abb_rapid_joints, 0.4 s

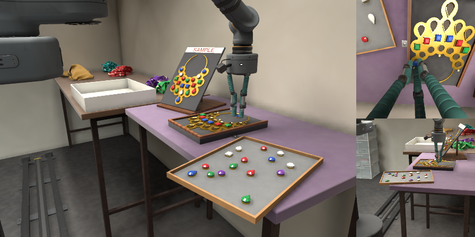R joints 12 -17 75 53 -17 62 -58, 699 9 68, -2 0 -100, -72 69 1, 16. Torso joints 840. Camera 98 -652 325, 46 84 -30, 87 -49 -3
MoveAbsJ [12.3,-17.2,74.7,53.3,-16.7,61.8,-57.7], vmax, fine, tool0;
g_MoveTo 16.1;
Set_torso [839.7];

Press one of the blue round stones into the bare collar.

MoveAbsJ [10.6,-15.6,78.1,48.9,-16.5,62.5,-57.2], vmax, fine, tool0;
g_MoveTo 9.6;
